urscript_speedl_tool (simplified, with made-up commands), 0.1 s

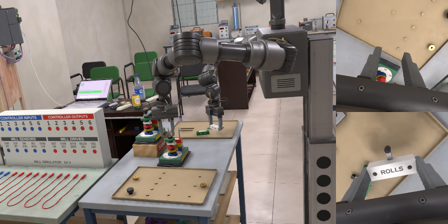R 198 687 1998, -1 100 0, 53 0 -85, 75. L -63 518 1484, 0 100 0, -100 0 1, 36. Base. Camera 746, -3 27 96, 99 12 0

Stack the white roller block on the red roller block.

right: speedl(in_tool([-0.163, 0.069, -0.099, 0.00, 0.06, 1.24]), a=5)
right: rq_move(120)
left: speedl(in_tool([0.000, 0.000, 0.000, 0.00, 0.00, 0.00]), a=5)
left: rq_move(171)
set_base([0.000, 0.000, 0.00])
